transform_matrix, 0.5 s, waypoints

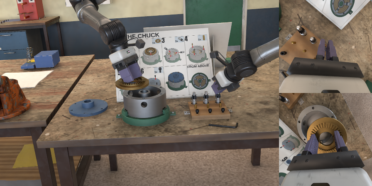R 462 -150 163, 0 40 -92, 100 1 0, 49. L 248 96 76, -36 -62 -70, -86 50 0, 9. Base. Camera 1381 438 499, -80 -49 -34, -50 86 -7
right matrix: -0.007 1.000 -0.002 0.462 0.916 0.007 0.400 -0.150 0.400 0.001 -0.916 0.163; gripper: 0.049
left matrix: -0.348 -0.864 -0.364 0.248 -0.603 0.504 -0.619 0.096 0.718 0.004 -0.696 0.076; gripper: 0.009
base: 0.000 0.000 0.000

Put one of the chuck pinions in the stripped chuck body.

right matrix: -0.145 0.987 -0.067 0.426 0.897 0.160 0.413 -0.122 0.418 0.000 -0.908 0.141; gripper: 0.075
left matrix: -0.348 -0.864 -0.363 0.249 -0.603 0.503 -0.619 0.096 0.718 0.004 -0.696 0.076; gripper: 0.000
